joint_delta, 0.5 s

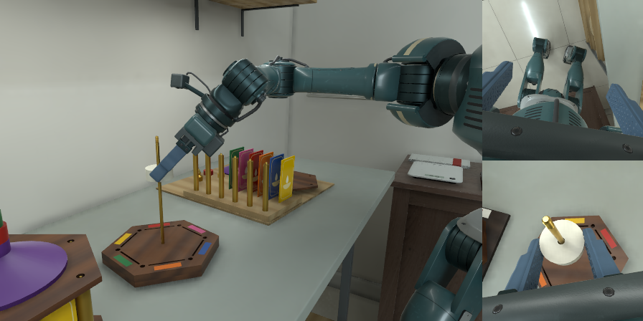R joints 91 56 -90 104 -133 82 81, 580 -336 170, 61 -34 -72, -50 -87 -1, 46. L joints 154 11 -112 77 -29 101 -121, 352 26 451, 0 0 -100, 0 -100 0, 110. Torso joints 378. Base. Camera 750 254 345, -47 -84 -26, -87 49 1

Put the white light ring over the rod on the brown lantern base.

R424490440482419415574491 L501499501494501505499500 T497 B500500500
